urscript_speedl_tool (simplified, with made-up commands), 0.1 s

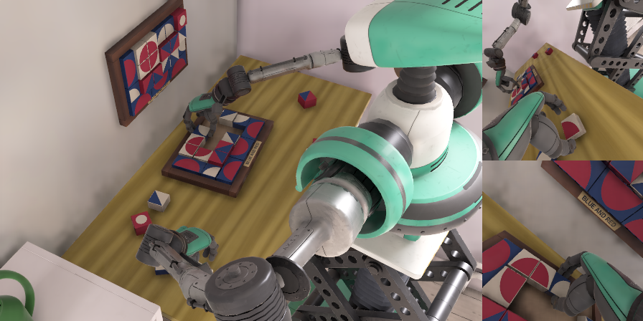R -105 1008 1102, -3 100 -2, -93 -2 36, 39, tips 14 18 125, 24 72 126, 6 72 125, -10 43 56, -22 42 51. L -83 992 635, 0 100 0, -54 0 -84, 57, tips 15 -11 124, 24 -82 126, 6 -83 126, -10 -40 66, -22 -39 60. Base. Camera 1045, 1 72 70, 100 -1 0

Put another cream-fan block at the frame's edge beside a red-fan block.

right: speedl(in_tool([0.000, 0.000, 0.000, 0.00, 0.00, 0.00]), a=5)
right: rq_move(192)
right: set_thumb([0.003, -0.036, 0.007])
right: set_index([-0.002, 0.016, 0.000])
right: set_middle([0.001, 0.018, 0.004])
right: set_ring([0.000, 0.000, 0.000])
right: set_little([0.000, 0.000, 0.000])
left: speedl(in_tool([-0.002, -0.003, 0.036, -0.06, -0.01, 0.00]), a=5)
left: rq_move(112)
left: set_thumb([-0.001, -0.027, 0.000])
left: set_index([0.000, 0.021, 0.000])
left: set_middle([0.000, 0.030, 0.000])
left: set_ring([0.000, 0.000, 0.000])
left: set_little([0.000, 0.000, 0.000])
set_base([0.000, 0.000, 0.00])
